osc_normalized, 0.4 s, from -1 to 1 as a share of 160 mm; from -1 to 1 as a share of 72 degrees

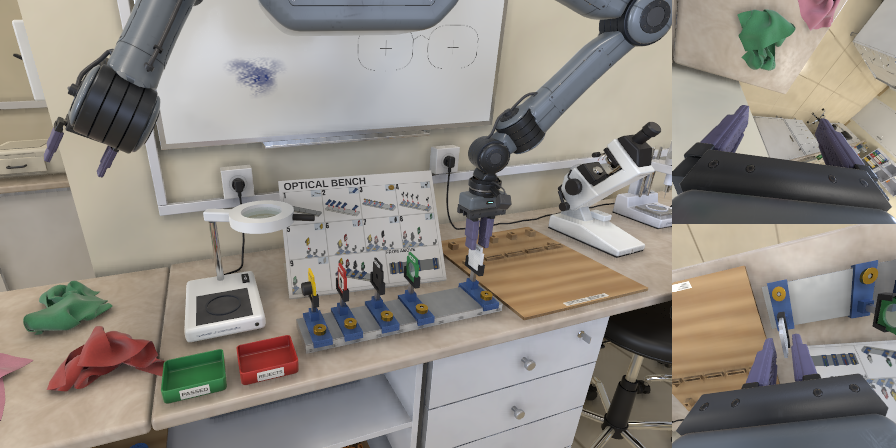R 35 -302 153, 0 0 -100, -16 99 0, 24. L 191 592 351, 0 57 -82, -48 72 50, 94. Base. Camera -766 142 562, 91 -13 -39, -14 -99 -2

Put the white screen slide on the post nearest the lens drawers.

[-0.336, -0.054, 0.297, 0.000, 0.000, 0.000, -0.28, 0.000, 0.000, 0.000, 0.000, 0.000, 0.000, -1.00, 0.000, 0.000, 0.000]
